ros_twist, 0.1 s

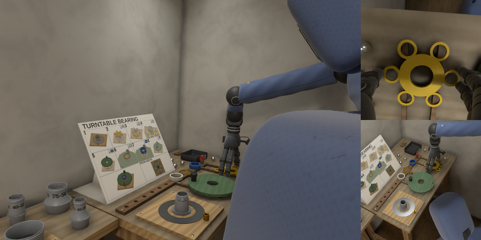R 812 -251 26, -1 0 -100, -64 77 0, 147, tips 0 -86 177, 15 83 179, -15 83 179. Base. Camera -158 345 417, 94 -32 -15, -32 -95 4

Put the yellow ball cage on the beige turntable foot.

twist: {linear: {x: 0.000, y: -0.004, z: 0.082}, angular: {x: 0.00, y: 0.00, z: 0.00}}
gripper: {position: 0.132}
thumb: {thumb_x: 0.000, thumb_y: 0.000, thumb_z: 0.000}
index: {index_x: 0.000, index_y: 0.000, index_z: 0.000}
middle: {middle_x: 0.000, middle_y: 0.000, middle_z: 0.000}
cmd_vel: {linear: {x: 0.000, y: 0.000}, angular: {z: 0.00}}
